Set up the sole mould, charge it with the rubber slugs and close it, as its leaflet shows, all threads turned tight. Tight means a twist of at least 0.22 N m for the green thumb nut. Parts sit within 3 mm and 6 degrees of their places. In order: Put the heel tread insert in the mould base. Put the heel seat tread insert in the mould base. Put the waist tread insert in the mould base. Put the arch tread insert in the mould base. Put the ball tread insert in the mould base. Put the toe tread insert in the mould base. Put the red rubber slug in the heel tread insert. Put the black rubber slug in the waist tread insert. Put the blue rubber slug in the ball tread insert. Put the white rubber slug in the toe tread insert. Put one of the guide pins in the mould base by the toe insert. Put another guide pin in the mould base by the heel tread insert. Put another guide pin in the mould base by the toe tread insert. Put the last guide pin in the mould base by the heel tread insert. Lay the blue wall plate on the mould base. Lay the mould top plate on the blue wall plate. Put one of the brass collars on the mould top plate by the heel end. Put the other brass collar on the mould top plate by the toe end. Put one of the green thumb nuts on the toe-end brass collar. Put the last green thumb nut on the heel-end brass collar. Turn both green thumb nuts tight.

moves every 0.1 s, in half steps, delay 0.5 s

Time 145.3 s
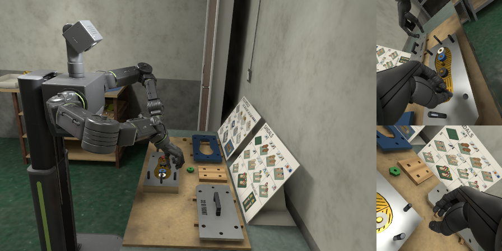C521 R494641502498600499598502517017t513525605i520554605m506554605r492534555l482533550e444578429 L470651567501600500461501592004t513470604i519452605m505454605r491465547l482465543e438576652

L494502500
L490508498
L488514498
L490518498
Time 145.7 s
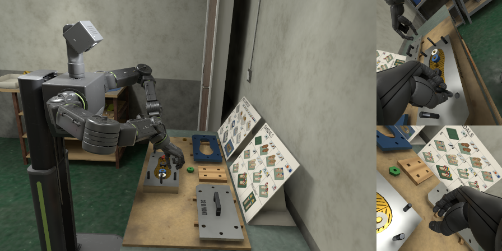C521 R494641502498600499598502517017t513525605i520554605m506554605r492534555l482533550e444578429 L468653567500600500464500593005t513470604i520452605m506453606r491464547l482465543e438578653

L492520498
L496520498
L498522500
L498522500
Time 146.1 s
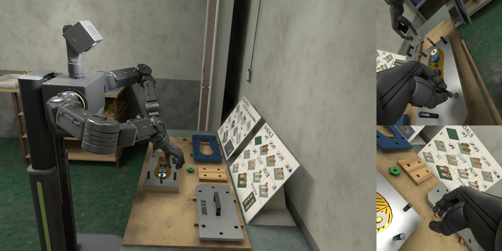C521 R494641502498600499598502518017t513525605i520554605m506554605r492534555l482533550e444578429 L467653567500600500464500593004t512469604i520452605m505453606r491464547l482465543e437578653

L498522500
L496520500t501494498i499503499m500504498
L498514500t500498499i500501499m500501499
Lt500501500i500499500m500499500
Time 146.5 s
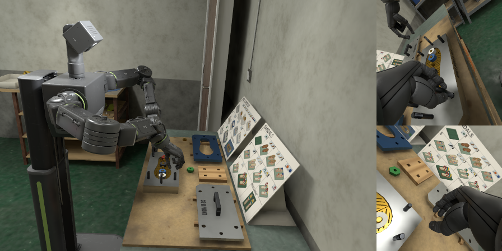C521 R494641502498600499598502518017t513525605i520554605m506554605r492534555l482533550e444578429 L466656567500600500464500593004t512469604i520452605m505453606r491464547l482465543e438580653

L498502500t500501500i500498500m500498500
Lt500502500i500498500m500498500
Lt500502500i500497500m500497500
Lt500504500i500496500m500496500
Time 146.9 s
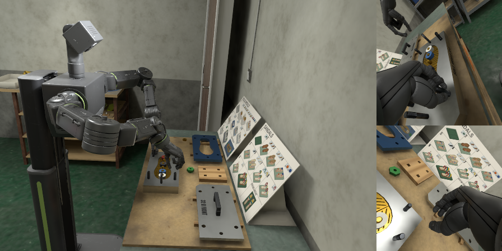C521 R494641502498600499598502518017t513525605i520554605m506554605r492534555l482533550e444578429 L466660567500600500464500593004t512470604i520452605m505453606r491464547l482465543e438583653

Lt500503500m500494500r500500501l500500501
Lm500496500r500500503l500500503
Lr500501504l500501503
Lr500503504l501502505
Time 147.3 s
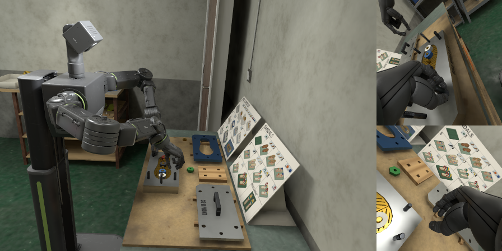C521 R494641502498600499598502518017t513525605i520554605m506554605r492534555l482533550e444578429 L466661567500600500464500593008t513471604i520450605m505451606r491464547l482465543e439584652

Lr500502505l501502503
Lt500501501
Ll500500501
Lr500500502l500500502
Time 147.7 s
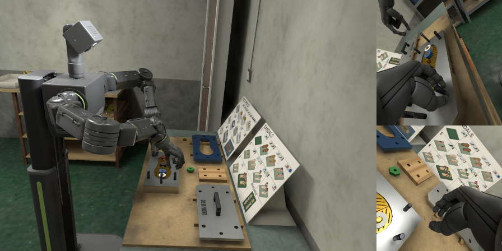C521 R494641502498600499598502518017t513525605i520554605m506554605r492534555l482533550e444578429 L466661567500600500464500593016t512475604i520447605m505446606r491464548l481465544e439584652

hold
hold
hold
hold
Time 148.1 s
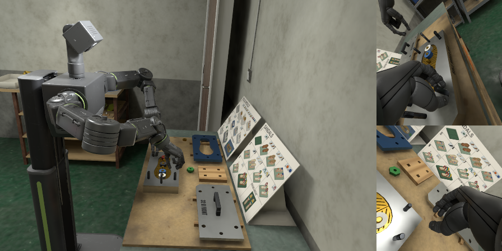C521 R494641502498600499598502518017t513525605i520554605m506554605r492534555l482533550e444578429 L466661567500600500464500593017t512475604i520446605m505446606r491466554l482467548e439584652

L500500498
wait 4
L496478500
L500456502t500501500i499498501m500498500
L514430506500492500500
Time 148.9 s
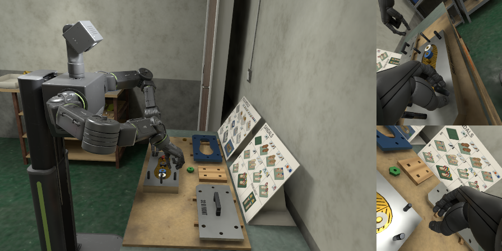C521 R494641502498600499598502518017t513525605i520554605m506554605r492534555l482533550e444578429 L466661567500600500464500593017t512476605i520446605m505446606r491466556l482467550e439584652

R500500504t500498500i500502500m500502500 L536420515500480500500t500502500i500498500e486452508
R509502528500502500500 L569426528500466500500t500504500i500496500m500496500
R525506559500504500500 L601442540500456500500t500501500i500499500m500499500
R544510597500506500500t500496500i500503500m500503500 L623466551500450500500t500506500i500494500m500494500
R557514627500508500500t500498500i500502500m500501500e595510620 L635484557500448500500t501501500i500499500m500499500e516490486
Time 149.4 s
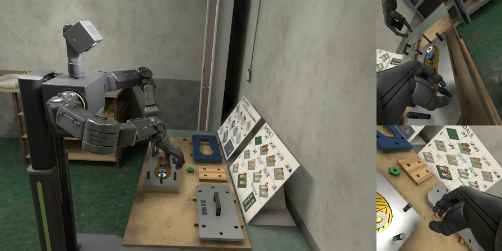C521 R494641502498600499598502518017t513525605i520554605m506554605r492534555l482533550e444578429 L467657567500600500464500593019t512476605i520445606m505445606r491466556l482467550e438582653

R563518645500510500500t500494500i500506500m500505500e595514642 L639494557500448500500t501507500i500494500m500494500e526494479
R565522651502510498500t500499500i500501500m500501500e585520654 L641498557500448498500t500501500i500499500m500500499e537498469
R565526653502510498500t500494500i500506500m500506500e568528660 L639498557502446498500t500506500i500494500m500494500e526500481
R565528653502510498500t500499500i500501500m500501500e554532667 L639500557502446498500t500501500i500499500m500499500e547508459
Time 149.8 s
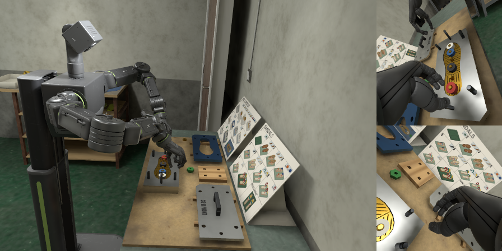C521 R497642507498600499599502516021t513523605i520556605m506556605r492534555l482533550e447579433 L478646571500600500447500585024t512479605i520442606m505442606r491466556l482467550e436575654

R565532651500510498500t500493500i500506500m500507500e536538671 L639506557502446498500t500506500i500494500m500494500e551508451
R565536651500510498500t500499500i500501500m500501500e518544676 L641514555502446498500t500501500i500499500m500499500e555512441
R565538649502510496500t500494500i500506500m500506500e500556680 L639524555500446498500t500506500i500494500m500494500e562524431
R565538645502510496500t500499500i500501500m500501500e476574684 L635534553500446498500t500502500i500499500m500499500
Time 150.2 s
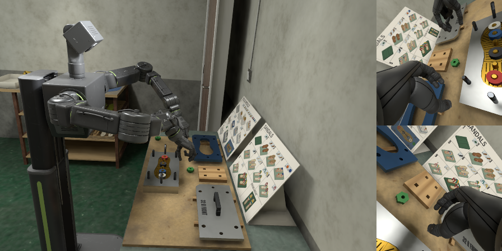C521 R507646530497600498599503511028t513519605i520560605m506560605r492534555l482533550e463581454 L502645581499600499424500566033t513483605i520438606m505438605r491466556l482467550e439574651

R555536627502508496500t500496500i500504500m500504500e458578675 L631546551502448498500t500507500i500494500m500494500
R542532601502506498500e446566661 L625554547502450496500t500502500i500498500m500499500
R523524561e456540609 L607552540502456496500t500506500i500494500m500495500
R509512526e475516561 L585544532502464496500
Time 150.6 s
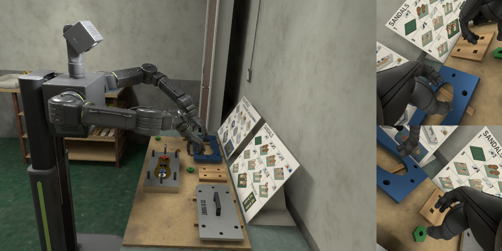C521 R519651555497600498600503505037t512515605i520564605m506564605r492534555l482533550e470586481 L525646590499600500408499540041t513487605i520434606m505434605r491466556l482467550e447575644

R502504504500502496500 L552528519502476498500
hold
Lm500499500
hold
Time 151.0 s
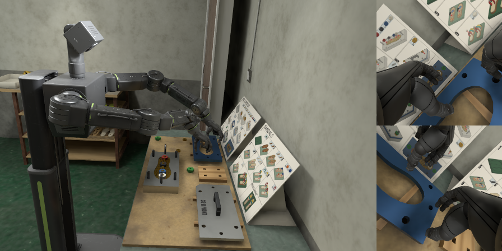C521 R528657576497600499600503501045t512511605i520568605m506568605r492534555l482533550e465597510 L547653599499600499401499512050t512492605i520429606m505429606r491466556l482467550e457582631

hold
hold
hold
hold
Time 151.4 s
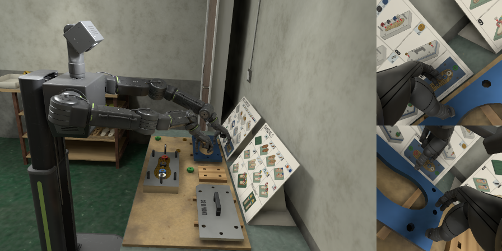C521 R529658578498600499600502500045t512511605i520569605m506569605r492534555l482533550e462599517 L556658603499600499400499498058t512496605i520425606m505426605r491466556l482467550e463590618

R496496494 L494496496
R496496492
L494496496
hold
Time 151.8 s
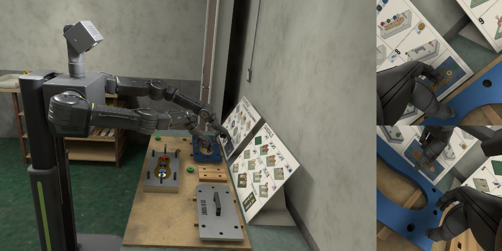C521 R529658578498600499600502500045t512511605i520569605m506569605r492534555l482533550e462599517 L556658603500600500400500498058t512496605i520425606m505426605r491466556l482467550e463590618

R496498496
hold
hold
B500501500
B497509500
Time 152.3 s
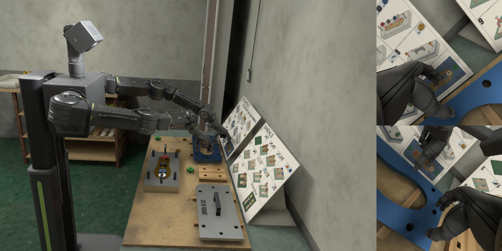C521 R529658578498600499600502500045t512511605i520569605m506569605r492534555l482533550e462599516 L556658603500600500400500498058t512496605i520425606m505426605r491466556l482467550e463590618

B493522500
B488536499
B486543499
L492498508 B486542500
B489533500
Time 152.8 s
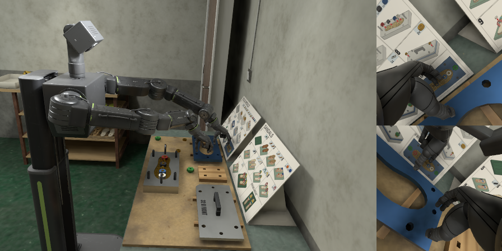C521 R529658578498600499600502500045t512511605i520569605m506569605r492534555l482533550e462599516 L556658603500600500400500498058t512496605i520425606m505426605r491466556l482467550e463590618

B494518500
hold
hold
hold
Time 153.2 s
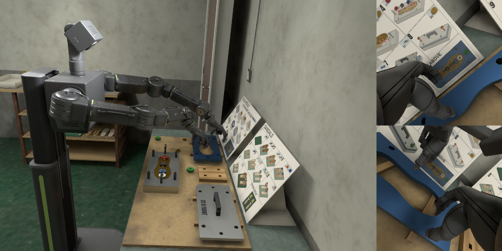C521 R524658592498600499600502500045t512511605i520569605m506569605r492534555l482533550e458599529 L551658618500600500400500498058t512496605i520425606m505426605r491466556l482467550e458590631

hold
hold
hold
hold
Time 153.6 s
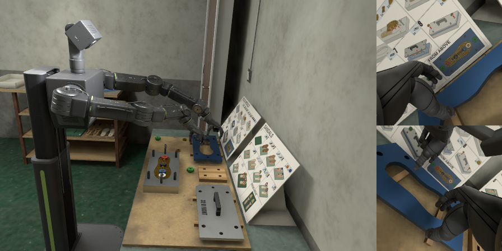C521 R522658599498600499600502500045t512511605i520569605m506569605r492534555l482533550e455599537 L548658624500600500400500498058t512496605i520425606m505426605r491466556l482467550e455590639

hold
R498518496502498498500 L496516498
R498536500502496496500 L494536502
R496550502502494496500 L494550502
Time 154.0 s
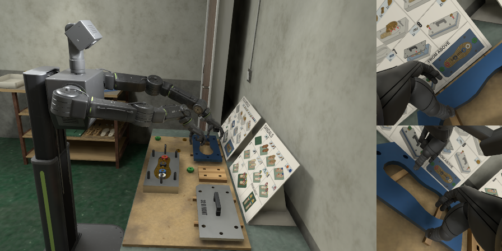C521 R521658599498600499600502500045t512511605i520569605m506569605r492534555l482533550e455599538 L548658624500600500400500498058t512496605i520425606m505426605r491466556l482467550e455590639

R496550500 L496550500
R496534498 L496534498
R496518496
L494504498
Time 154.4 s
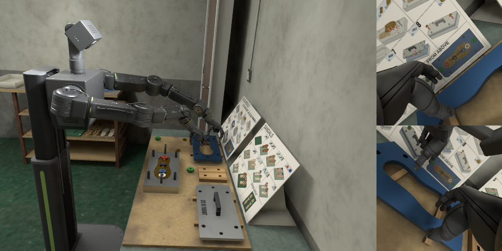C521 R522659598499600499600501500045t512511605i520569605m506569605r492534555l482533550e455599538 L549659624500600500400500498058t512496605i520425606m505426605r491466556l482467550e455590639

Rt500504500i500497500m500497500 Lt500499500m500503500
Rt500506500i500495500m500495500 Lt500497500i500503500m500505500
Ri500495500m500495500
Rt500505500i500495500m500495500 Lm500505500
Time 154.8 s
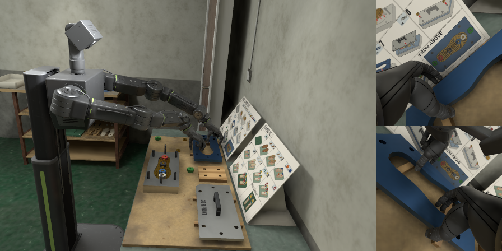C521 R522667599500600500600500502045t512511605i520569605m506569605r492534555l482533550e453604539 L549667624499600500400499498058t512496605i520425606m505426605r491466556l482467550e455597636

Rt500505500i500495500m500495500 Lt500497500i500503500m500505500
Rt500505500i500494500m500495500 Lm500505500
Rt500502500i500499500m500499500 Li500503500m500503500
Rt501511497i499495499m499495498l500500499 Lt500497500i500503500m500500499
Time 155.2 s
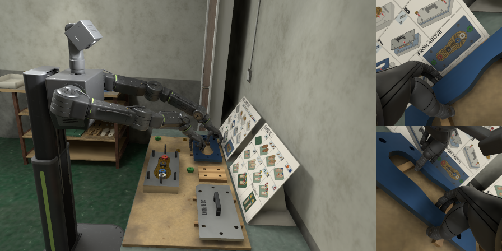C521 R522667599500600500600500502038t512514605i520565605m506565605r492534555l482533550e452604540 L549668624500600500400500498054t512495605i520427606m505429606r491466556l482467550e455597635

Rt502520494i499492498m499492497r500500498l500500498 Li500504500
Rt503526492i499488497m499488496 Lt500497500i500505500
Rr500500497l501500498 Lt500502499i500506499
Ri499487497m500488496l501501498 Lt500496499i500503499m500502500
Rr500500498 Lt501486498i499506499m500507499r500500498l500500498
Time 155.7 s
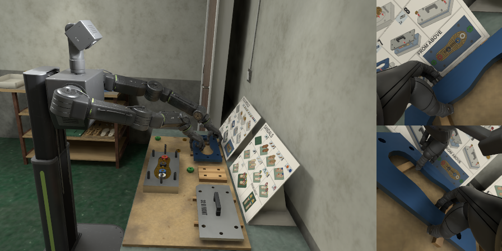C521 R522667599500600500600500502032t512516605i520561606m506561606r492534555l482533550e452604540 L549668624500600500400500498047t513492605i520431606m505433606r491466556l482467550e455597635

Ri498488497r500500498l500500498 Lt502477496i499511498m500511498l501500498
Lt502476496i499512498r500500497
Rt502525492r500500498l500500498 Lt502475495i499515497m500512497l501499498
Lm500513497r500500498l501500498
Rr500500498l500500498 Lr500500498l500500498
Lr500500498l500500498
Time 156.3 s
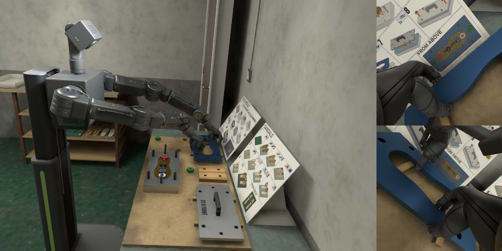C521 R522668599500600500600500502029t512518605i520560605m506560605r492534552l483534547e452604540 L549668624500600500400500498044t512490604i520434605m505434605r491466555l482467550e455597635

hold
Rr499501499l500501499 Lm499512497r500500498l500500498
hold
L494496498
R496496500 L494494498r500499498l500499499
Rt503525492r500501499l500501500
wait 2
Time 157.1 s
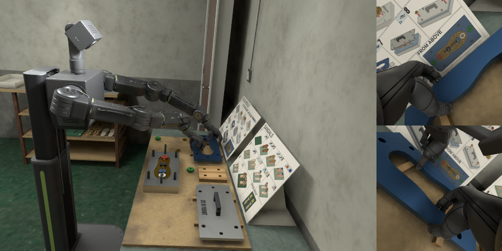C521 R522668599500600500600500502029t512518605i520560605m506560605r492534548l482534543e452604540 L549668624500600500400500498042t513489604i520435605m505435605r492467550l482467545e455597635

R490476492e508502480 L488474492
R484454482e523492454 L482452482
R469428461e538482411 L467424461
R453410441e544466389 L449408441
R440398425e541450373 L434400425
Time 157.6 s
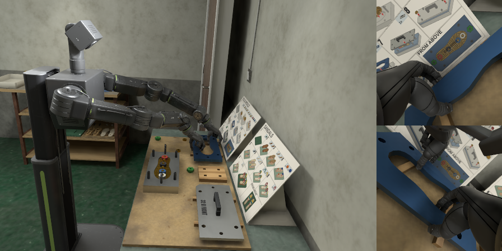C521 R522668599500600500600500502029t512518605i520560605m506560605r491535547l482535543e452604540 L549668624500600500400500498042t512489604i520435605m505435605r492466548l482466544e455597635

R432402415e535426379 L428406416
R426418406e524406380 L422424408
R422438400e514396390 L418444400
R418462394e502394398 L414464396e498468496
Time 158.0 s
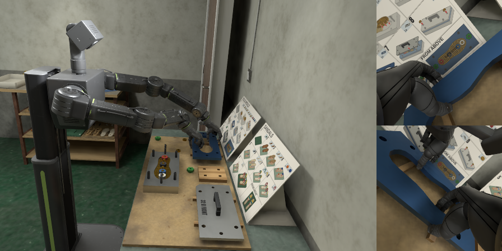C521 R519662596500600500600500502029t512518605i520560605m506560605r491535547l482535543e455604533 L546661621500600500400500498042t512489604i520435605m505435605r492466548l482466544e455591640

R414476392e492394408 L414478392500500500500e506468476
R414486390e482396418 L412488390e511474468
R412492388e476410419 L412492390e515480456
R414494388e470438413 L412494390e517490452
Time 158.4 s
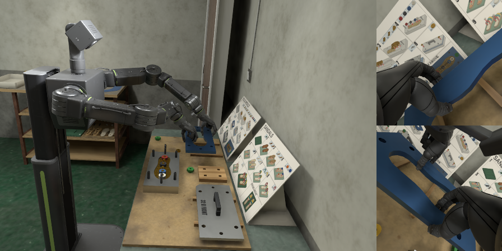C521 R509647583501600501600499503029t512518605i519560605m506560605r491535547l482535543e462593512 L535647608500600500400500498042t512489604i520435605m505435605r492466548l482466544e453577646

R412494390e466466407 L412496390e517494446
R414494392e460484401 L414496392e519498438
R416496394e454492401 L416498394e519498434
R420498400e452498407 L420500400e515502434
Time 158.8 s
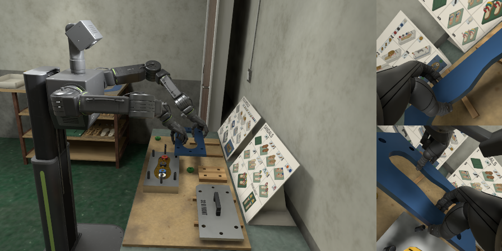C521 R495644566501600501600499503029t512518605i519560605m506560605r491535547l482535543e461576495 L522644591501600501400501498042t512489604i520435605m505434605r492466548l482466544e453570645

R424502408e450504413 L424502408e513506432
R434504421e450508421 L434506421e511510438
R445504435e455508435 L443506435e507506444
R463502457e467506457 L463502457
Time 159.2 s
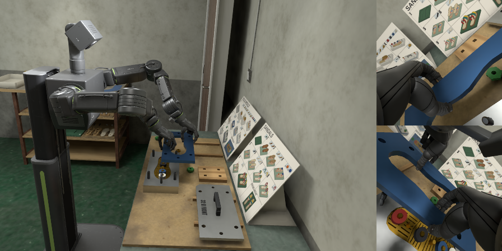C521 R482644548501600501600499503029t512518605i519560605m506560605r491535547l482535543e456568480 L508644573500600501400500498042t512489604i520435605m505435605r492466548l482466544e455568637

Re482502478 L478498480
hold
hold
hold
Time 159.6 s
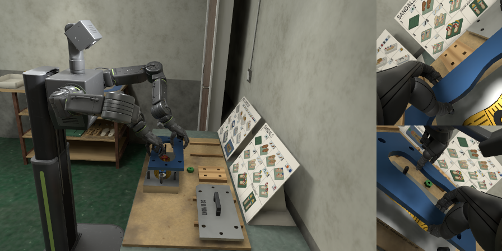C521 R470646533500600501600500502029t512518605i519560605m506560605r491535547l482535543e447569465 L497646558500600501400500498042t512489604i520435605m505435605r492466548l482466544e458569626

hold
R498498504498502500500 L498500504498502500500
R498504508 L500506506
R498510510 L500512508
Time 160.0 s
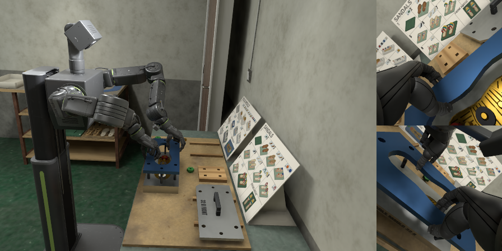C521 R467646528500600500600500502029t512518605i519560605m506560605r491535547l482535543e443570459 L493646553500600500400500498042t512489604i520435605m505435605r492466548l482466544e459569621

R498514508 L498514506498500498500
R498518504 L498518504
R498524502 L496524502
R498532502e512518512 L496530502t504475495i499514498m500513496r500499499l500499499
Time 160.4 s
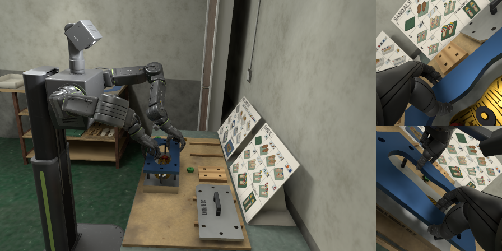C521 R467647528500600500600500502029t512518605i519560605m506560605r491535547l482535543e443570459 L493647553500600500400500498042t512489604i520435605m505435605r492466548l482466544e459569621

R498538502 L496536502
R498540502 L496540502
R496538502 L496540502
R496532502 L496534500
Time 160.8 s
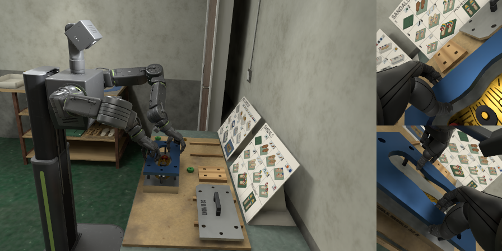C521 R467650529500600499600500502029t512518605i519560605m506560605r491535547l482535543e445572461 L494650554500600499400500499042t512489604i520435605m505435605r492466548l482466544e459571622

R496524502 L496526500
R498516502500500498500 L496516502e502530504
R498514502t503520495i500491498m499491497r500501500 L496512502t502481497i499511498m499510497r500499500e498530508
Rt501507499i500497499m500497499r500501500 Lt501494499i500504499m500504499e500522506
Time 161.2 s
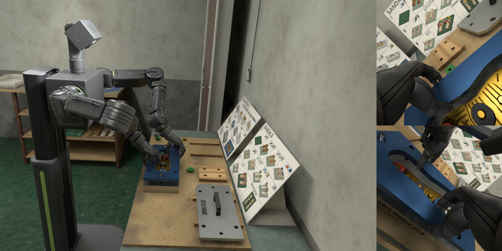C521 R467657529500600499600500502029t512518605i519560605m506560605r491535547l482535543e447576463 L494657554500600499400500499042t513489604i520435606m505435605r492465547l482465543e460576621

Rt500499500i500501500m500501500r500499500e504498508 Lt500501500i500499500m500499500r500501500
Rt500499500i499502500m500501500r500499500 Lt500501500i500499500m500499500r500501500
Rt500499500i500502500m500502500 Lt500502500i500498500m500498500
Rt500498500i500502500m500502500 Lt500502500i500498500m500498500
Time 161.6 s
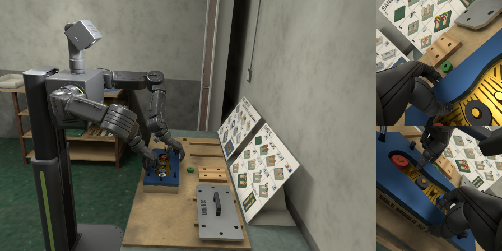C521 R467662529500600500600500502029t512518605i519560605m506560605r491535547l482535543e448580463 L494662554500600499400500499042t513489605i520435606m505435605r492465547l482465543e460580620

Rt501495500i500504500m500505500r500500501l500499501 L498500502t500504500i500496500m500496500r500500501l500500501
Ri500503500m500503500r500498502l500500502 Lt500502500m500497500r500501503
Rt501498500r500499505l500499503 Ll501502504
Rt501501500l501498505 Lt500499500i499500500r500501506l501502505
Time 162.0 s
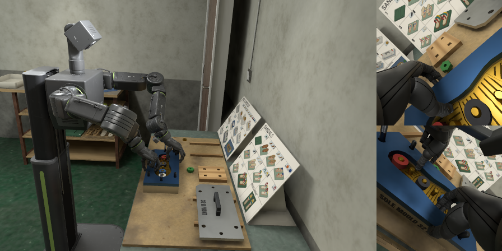C521 R467662529501600499600499502033t511516605i519562605m506562605r492535547l482535543e448580464 L494662554500600499400500498046t513491604i520433606m505433605r492465547l482465543e460583621

Rr500500503
Rr500500502l500500502
Rr500500502l500500501 Lr500500502l500500501
Rl500500502 Ll500500501
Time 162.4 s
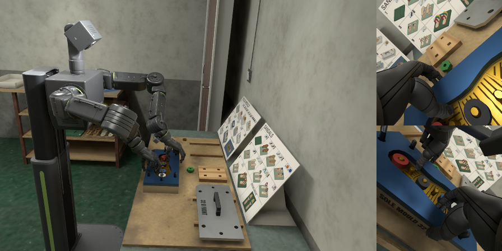C521 R467662529501600499600499502041t512512605i519565605m506566605r492534549l481535544e448580464 L494662554500600499400500499052t513494604i521429606m505429605r492466549l481465544e460583621

Rr500500502l500500501 Ll500500501
Rl500500501 Ll500500501
hold
Rr500500501
Ll500500501
R498500504 L500500504
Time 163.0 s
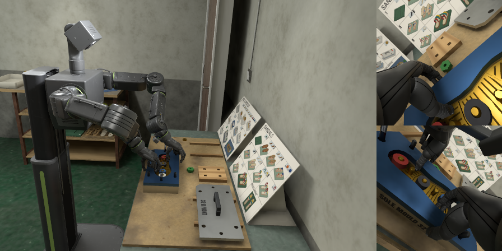C521 R467662529501600499600499502040t513513605i519565605m506565605r492534554l482533549e448580464 L494662554500600499400500498051t513493604i520429606m505429605r492467555l482467549e460583621

R500500506 L502500504
hold
hold
L498500502
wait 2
R500476500 L498478502
R508456496502500500500t500502500i500498500m500498500 L504458498498500500500t500497500i500502500m500503500
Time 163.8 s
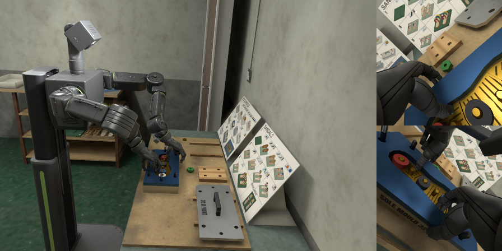C521 R467663530501600499600499502040t513513605i519565605m506565605r492534556l482533550e449580465 L494663555500600499400500499051t513493604i520429606m505429605r492467555l482467550e460583621

R538440481508500500500t500506499m499497499r500500499 L522438478490500500500i500501500m500502500
R573438463516500500500t501512498i500495500m499495499r500500498l501500498e439474431 L547434457482500500500t501490499i500503499m500504499r500499499l500500498
R607444448524500500500t501519496i500491499m499491498r500500497e424498416 L571438433472500499500t501482498i500508499m500508498r500500498
R627452437528500501500t500499500i500498500m500499500r500500501l500500501e429504429 L588446420468500499500t501482497i500509499m500509498r500500497l501500498
R635464431528500501500t499499501i500499500m500500501 L596464412466500499500t499500501i500503501m500503501r500500501l500500501
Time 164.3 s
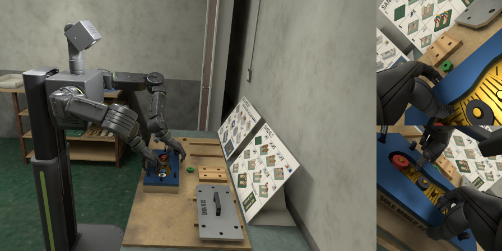C521 R468661530501600500600499502040t513513605i519565605m506565605r492534556l482533550e449580464 L494661555500600499400500499051t513493604i520429606m505429605r492467555l482467550e460583622

R639476429528500499500t499492502 L600482408464500499500t499503502i500504501m500502502
R641488431528500499500m500499501 L600494408464498497500i500504501m500503502
R643496431528500499500t500499500i500499500 L598502412466498497500t500497500i500503500m500502500e488580404
R641502431528500499500t500504500i500498500m500498500r500500499l501500499e529514525 L584506424470498497500t500499500i500502500m500502500e482582402
